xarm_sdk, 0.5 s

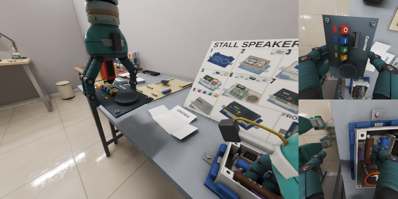R 308 -49 33, 1 -1 -100, 98 -18 1, 113, tips 0 -65 145, 12 66 146, -12 66 146. L 336 269 136, 0 1 -100, 99 -17 0, 97, tips 0 58 146, 12 -56 147, -12 -57 147. Base. Head 35 28. Camera 184 52 245, 72 51 -47, 57 -82 0
right.set_servo_cartesian([308.4, -48.8, 33.0, 179.5, 0.4, 79.5])
right.set_gripper_position(765)
right.move_thumb(0.0, -64.9, 145.4)
right.move_index(11.5, 65.6, 146.3)
right.move_middle(-11.5, 65.8, 146.4)
left.set_servo_cartesian([336.4, 268.5, 136.1, -179.8, -0.4, 80.3])
left.set_gripper_position(655)
left.move_thumb(0.0, 57.6, 146.0)
left.move_index(11.5, -56.5, 146.7)
left.move_middle(-11.5, -56.6, 146.8)
base.move(0.0, 0.0, 0.0)
head.move(34.9, 27.9)

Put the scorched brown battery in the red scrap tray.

right.set_servo_cartesian([304.5, -47.9, 40.1, 179.8, 0.4, 79.6])
right.set_gripper_position(650)
right.move_thumb(0.0, -64.9, 145.3)
right.move_index(11.5, 52.8, 148.3)
right.move_middle(-11.5, 52.3, 148.4)
left.set_servo_cartesian([335.4, 268.6, 136.6, -179.9, -0.4, 80.3])
left.set_gripper_position(554)
left.move_thumb(0.0, 13.4, 140.0)
left.move_index(11.5, -19.5, 143.7)
left.move_middle(-11.5, -20.8, 144.7)
